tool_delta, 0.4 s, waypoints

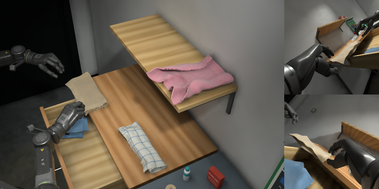R -270 954 925, 41 60 69, 31 -80 51, 20, tips 15 30 124, 24 64 125, 6 64 125, -10 40 66, -22 39 60. L -414 953 1190, 71 66 -25, -62 75 22, 45, tips 15 -17 124, 24 -77 125, 6 -77 125, -10 -40 66, -21 -39 60. Base. Camera 1771, 0 68 73, 100 1 0

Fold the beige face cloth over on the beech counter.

R500500500500500500501t500500500i500500500m500500500r500500499l500500500 L470498514492527525500t500500500i500500500m500501500r500500500l500500500
